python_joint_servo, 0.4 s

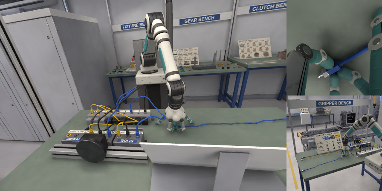R joints -16 43 98 3 48 13, 559 153 1, -15 0 -99, 99 1 -15, 13, tips 0 -15 132, 99 -32 140, 8 12 131, -8 12 131, -99 -32 140. Torso joints 659. Base. Camera 1152 87 473, -90 -14 -41, -10 99 -11
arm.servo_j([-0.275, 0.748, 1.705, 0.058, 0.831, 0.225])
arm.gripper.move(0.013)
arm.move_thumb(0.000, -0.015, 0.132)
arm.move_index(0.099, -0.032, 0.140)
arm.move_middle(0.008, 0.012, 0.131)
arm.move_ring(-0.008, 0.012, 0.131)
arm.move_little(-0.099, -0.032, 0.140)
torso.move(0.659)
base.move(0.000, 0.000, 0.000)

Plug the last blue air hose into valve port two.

arm.servo_j([-0.291, 0.682, 1.775, 0.056, 0.783, 0.259])
arm.gripper.move(0.001)
arm.move_thumb(0.000, -0.005, 0.125)
arm.move_index(0.100, -0.033, 0.139)
arm.move_middle(0.005, 0.005, 0.126)
arm.move_ring(-0.004, 0.004, 0.125)
arm.move_little(-0.100, -0.032, 0.140)
